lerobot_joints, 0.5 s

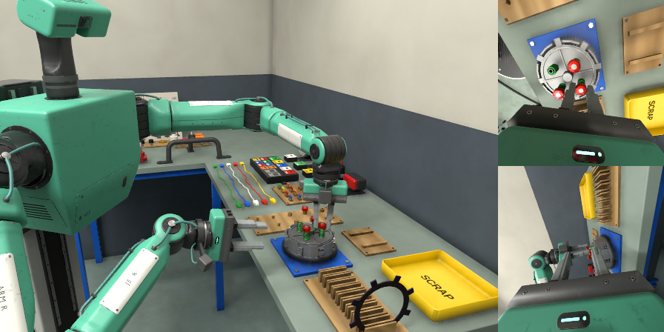R joints 33 31 -62 130 -15 -56 146, 535 4 147, 85 50 -16, -14 -8 -99, 40. L joints 89 34 -93 84 89 -86 147, 667 184 105, -1 0 -100, 99 11 -1, 22. Torso joints 640. Base. Camera 714 -750 585, -25 91 -33, 97 26 0
{"right_j1.pos": 33.0, "right_j2.pos": 30.8, "right_j3.pos": -62.3, "right_j4.pos": 130.1, "right_j5.pos": -14.9, "right_j6.pos": -56.1, "right_j7.pos": 146.1, "right_grip.pos": 37, "left_j1.pos": 88.5, "left_j2.pos": 33.9, "left_j3.pos": -92.8, "left_j4.pos": 84.3, "left_j5.pos": 89.3, "left_j6.pos": -86.3, "left_j7.pos": 146.6, "left_grip.pos": 20, "t1.pos": 640.3, "forward.pos": 0.0, "left.pos": 0.0, "turn_left.pos": 0.0}

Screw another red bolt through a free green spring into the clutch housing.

{"right_j1.pos": 33.0, "right_j2.pos": 30.8, "right_j3.pos": -62.3, "right_j4.pos": 130.1, "right_j5.pos": -14.9, "right_j6.pos": -56.1, "right_j7.pos": 146.1, "right_grip.pos": 37, "left_j1.pos": 88.2, "left_j2.pos": 33.8, "left_j3.pos": -92.3, "left_j4.pos": 84.2, "left_j5.pos": 89.1, "left_j6.pos": -86.6, "left_j7.pos": 134.3, "left_grip.pos": 13, "t1.pos": 640.3, "forward.pos": -0.1, "left.pos": -0.1, "turn_left.pos": 0.0}
